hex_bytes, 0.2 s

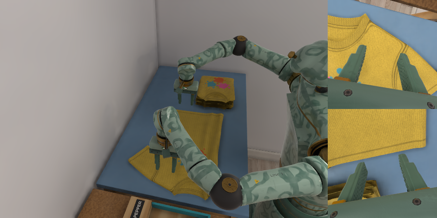R 90 733 966, 3 100 8, -97 1 24, 50. L -15 728 559, -4 98 -18, -97 0 24, 50. Base. Camera 1614, -2 63 78, 100 3 0

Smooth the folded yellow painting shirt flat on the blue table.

8258008EC8128237FE8BB7F08048F07F477A8078C6800800800
